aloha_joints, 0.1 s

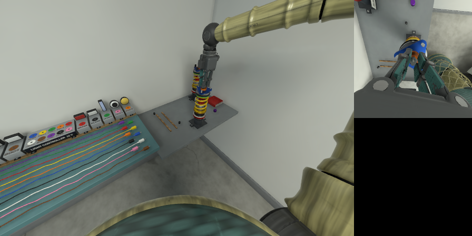R joints 149 36 31 100 132 72 110, 731 -293 1035, 1 -1 -100, -98 -20 -1, 17. Torso joints 488. Base. Camera 132 -17 1343, 73 -14 -67, -19 -98 0
[2.598, 0.633, 0.534, 1.741, 2.307, 1.261, 1.927, 0.15, 0.488, 0.000, 0.000, 0.000]

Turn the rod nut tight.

[2.600, 0.632, 0.531, 1.739, 2.310, 1.261, 1.941, 0.25, 0.488, 0.000, 0.000, 0.000]
